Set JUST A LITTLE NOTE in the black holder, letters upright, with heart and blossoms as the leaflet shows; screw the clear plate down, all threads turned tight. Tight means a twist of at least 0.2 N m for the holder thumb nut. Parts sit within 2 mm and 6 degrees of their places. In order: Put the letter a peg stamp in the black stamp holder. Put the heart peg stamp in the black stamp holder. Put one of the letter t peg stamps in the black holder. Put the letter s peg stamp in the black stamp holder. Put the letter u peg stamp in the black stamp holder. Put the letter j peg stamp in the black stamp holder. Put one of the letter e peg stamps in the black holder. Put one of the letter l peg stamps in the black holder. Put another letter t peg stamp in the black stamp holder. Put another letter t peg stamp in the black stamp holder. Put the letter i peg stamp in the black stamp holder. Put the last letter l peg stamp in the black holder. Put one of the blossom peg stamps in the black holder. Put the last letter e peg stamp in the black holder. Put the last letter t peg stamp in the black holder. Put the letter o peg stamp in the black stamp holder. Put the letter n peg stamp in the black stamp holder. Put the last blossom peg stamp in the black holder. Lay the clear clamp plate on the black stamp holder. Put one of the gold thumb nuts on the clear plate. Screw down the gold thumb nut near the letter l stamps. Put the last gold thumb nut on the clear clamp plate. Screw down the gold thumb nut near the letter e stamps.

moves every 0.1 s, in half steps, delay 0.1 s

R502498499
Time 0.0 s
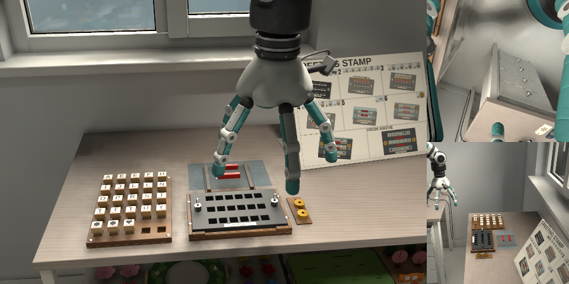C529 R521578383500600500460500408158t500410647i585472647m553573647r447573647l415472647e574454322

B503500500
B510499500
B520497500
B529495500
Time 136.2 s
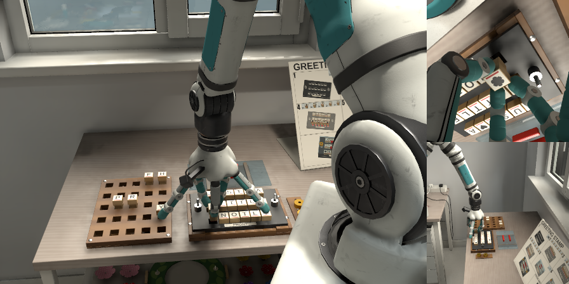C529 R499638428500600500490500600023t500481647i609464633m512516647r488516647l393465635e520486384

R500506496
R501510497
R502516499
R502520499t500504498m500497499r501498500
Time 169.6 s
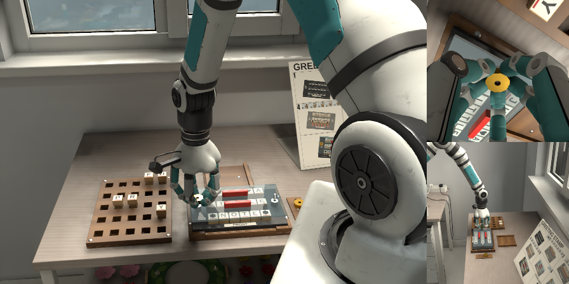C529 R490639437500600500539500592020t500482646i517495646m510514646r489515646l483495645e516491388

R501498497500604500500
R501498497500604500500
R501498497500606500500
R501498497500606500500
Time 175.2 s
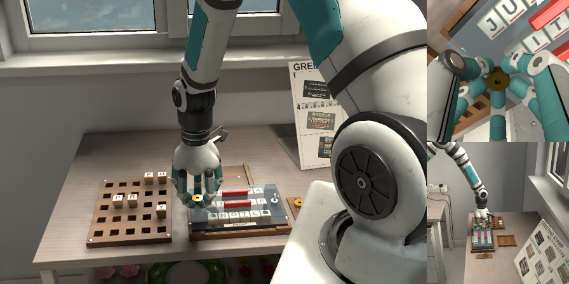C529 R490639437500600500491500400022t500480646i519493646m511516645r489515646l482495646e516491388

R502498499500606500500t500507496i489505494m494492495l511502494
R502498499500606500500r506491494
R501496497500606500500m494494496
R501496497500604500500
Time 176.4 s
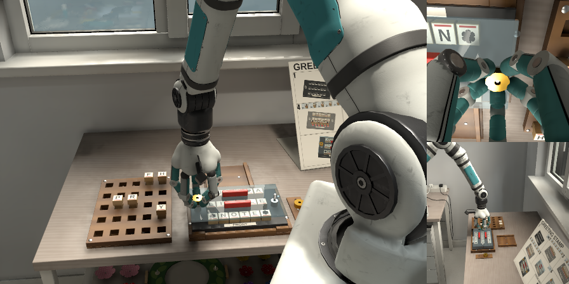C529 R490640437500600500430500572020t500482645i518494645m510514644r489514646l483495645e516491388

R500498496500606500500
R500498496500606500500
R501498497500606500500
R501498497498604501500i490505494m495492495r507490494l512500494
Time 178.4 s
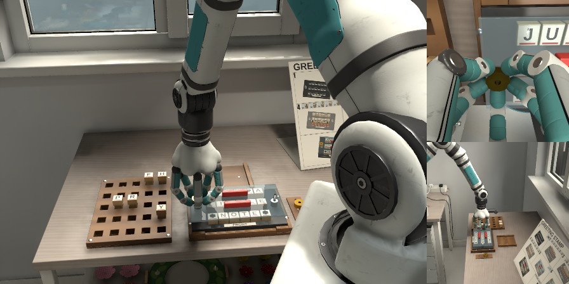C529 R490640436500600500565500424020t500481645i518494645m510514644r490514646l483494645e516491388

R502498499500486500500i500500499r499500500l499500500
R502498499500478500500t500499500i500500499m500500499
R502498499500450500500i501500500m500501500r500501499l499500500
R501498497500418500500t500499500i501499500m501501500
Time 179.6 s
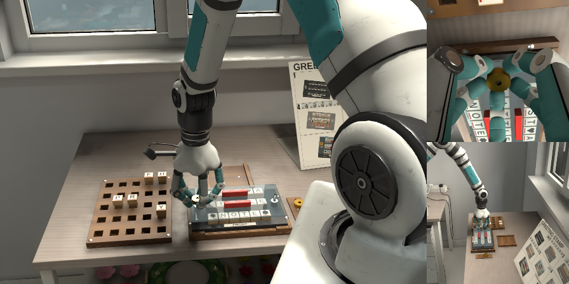C529 R490640437500600500580500560026t500478645i521493645m512517645r488516645l481494645e516491388

R501498497501396502500
R502498499500396500500
R502498499500394500500m499499499
R499500498500394500500
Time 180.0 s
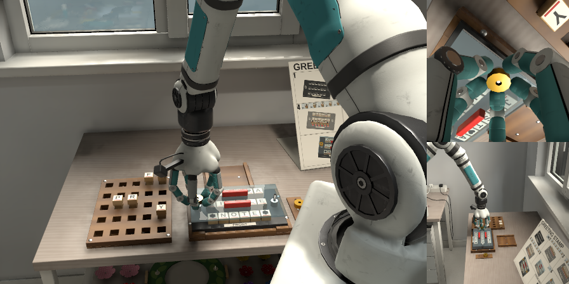C529 R490639437500600500504500600026t500478645i521493645m512517645r487516645l481494645e516491388

R501500497500396500500r501500500
R502498499500396500500m500499500
R502498499500394500500
R502498499500394500500
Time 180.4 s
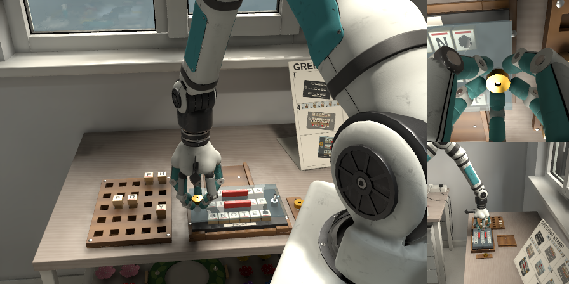C529 R490640436500600500431500573026t500478645i521493645m512516644r487516645l481494645e516491388

R501498497500396500500
R501498497500396500500
R499498498500394500500
R500498500500394500500
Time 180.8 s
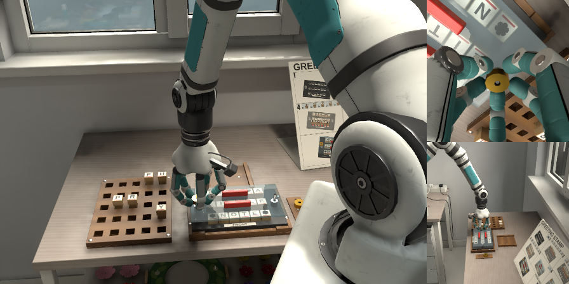C529 R490640436500600500401500512025t500478645i521493645m512516645r488516645l480493646e516491388

R502498499501394502500
R502498499501396502500
R501498497500396500500
R501498497500394500500
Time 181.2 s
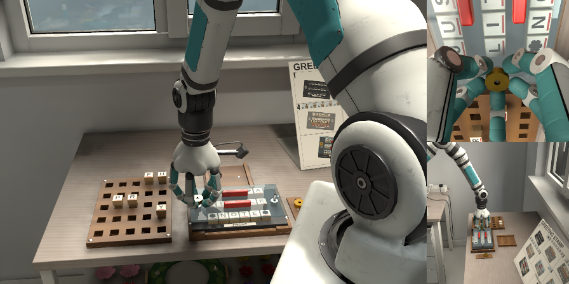C529 R490640437500600500429500430025t500478645i521493645m512516645r488516645l480494646e516491388

R502498499500394500500l499500500
R502498499500396500500
R502498499501408502500
R502498499501448502500t500499501i501500501m501502501r499502501l499499501
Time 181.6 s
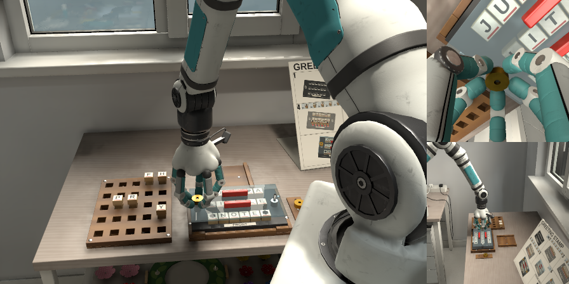C529 R490640436500600499500499400025t500478645i521493645m512516645r488516645l480494645e516491388

R502498499500484500500t500498501i502500501m502503502r498503501l498499501
Rl498499501
Rl498499500
Rt500502500i498500500m499499500r501499500l502501500
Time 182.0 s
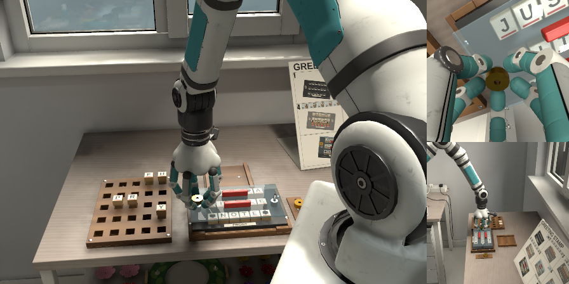C529 R490640436500600499524499403030t500477646i522493646m513518646r486519646l478493646e516491388

R499498498502506499500t500504500i496501500m497496500r503496500l504501500
R499498498502512499500t500504500i496501500
R499498498501516502500t500502500i498501500m499499500r501498500l502500500
R502498499501530502500t500503499i496501498m498497498r502497498l504501498
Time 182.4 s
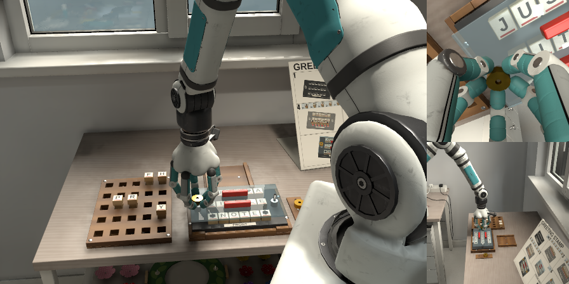C529 R490640437500600500518500402024t500480647i520494647m512516647r488516646l481494646e516491388

R502498499500562500500t500506497i491503495m495493495r505494495l508503495
R501498497500592500500t500507496i489504494m493491494r506492494l510504494
R501498497500604500500t500505497i492504496m495494496r504493496l507502496
R501496497498604501500t500506496i491506494m493493495r505492495l509502495
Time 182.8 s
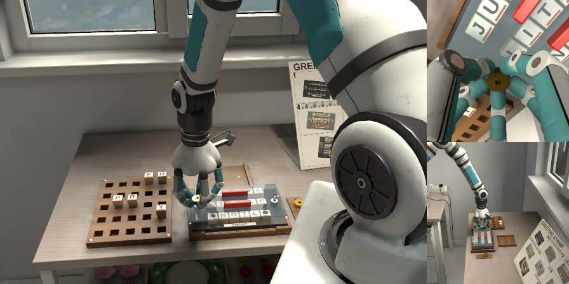C529 R490640437500600500466500406020t500481646i518493646m511514645r490515645l483495645e516491388

R501496497498604501500t500507496i490506494m493492494r506491495l510502495
R501498497500606500500m493492495r506492495
R501496497500606500500m494492495l510503495
R501496497500606500500
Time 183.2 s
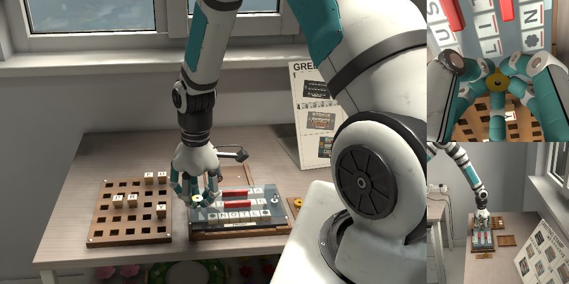C529 R490640437500600500409500458020t500481645i517493645m510514645r489514645l483494645e516491388

R501496497500606500500
R501496497500606500500
R501496497500604500500
R501496497500604500500i491507495
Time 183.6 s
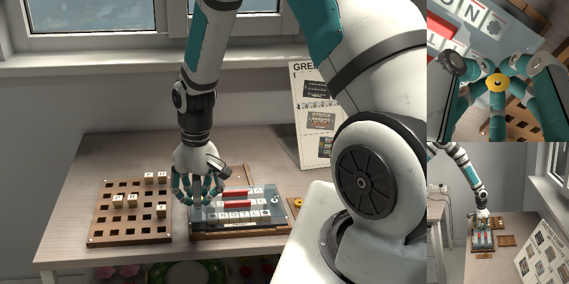C529 R490640437500600500407500536020t500481645i517493645m510514645r489515645l483495645e516491388

R500496496498606501500
R500496496498606501500
R499498498500606500500
R499498498500606500500t500506497r507491494l511502494
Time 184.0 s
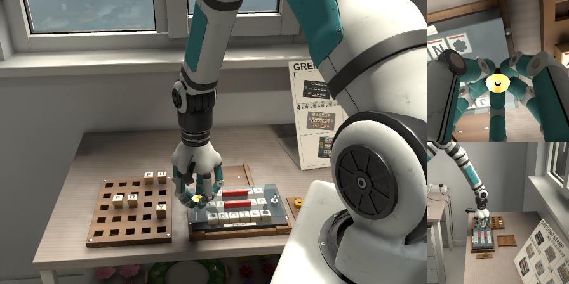C529 R490640437500600500460500592020t500482645i517494645m510515645r489515645l483495645e516491388

R499496498500606500500
R499496498500604500500
R499498498500604500500
R499498498501606502500
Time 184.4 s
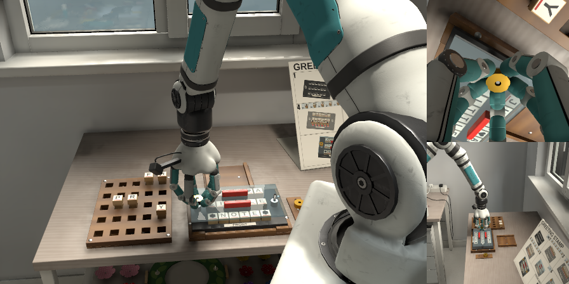C529 R490640437500600500537500593020t500482645i517494645m510515645r489515645l483495645e516492388

R499496498501606502500
R499496498500606500500
R499498498500606500500
R499498498500604500500i491506494
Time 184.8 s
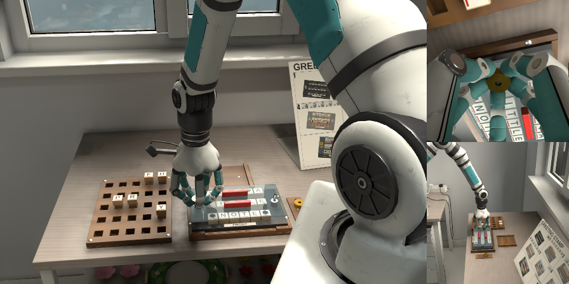C529 R490640437500600500593500538021t500482645i517495645m510515645r489515645l483495645e516492388

R501496497500604500500
R501498497500606500500l510502495
R501498497500606500500
R501496497500606500500
